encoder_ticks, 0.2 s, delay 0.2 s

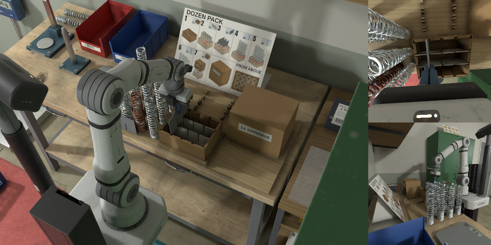R joints 1 0 126 -1 48 0, 440 -23 176, 10 0 -100, 1 -100 0, 2. Torso joints 514. Base. Camera -397 -576 1300, 54 34 -77, 49 -87 -5
2054,2048,3486,2039,2596,2044,2,514,0,0,2048

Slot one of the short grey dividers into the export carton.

2052,2052,3494,2031,2588,2057,0,514,0,0,2048
